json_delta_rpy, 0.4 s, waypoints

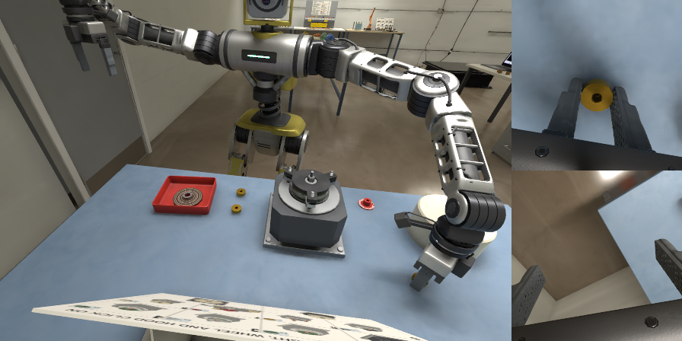R 351 -420 332, 0 0 -100, 7 100 0, 110. L 471 532 13, 0 0 -100, -88 48 0, 29. Base. Camera 875 290 498, -77 -29 -57, -37 93 2

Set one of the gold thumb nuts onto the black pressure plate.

{"left": {"position": {"x": -0.2, "y": 0.4, "z": 65.6}, "grip": 0.18}, "base": {"forward": 0.1, "left": 0.0, "turn_left": 0.0}}
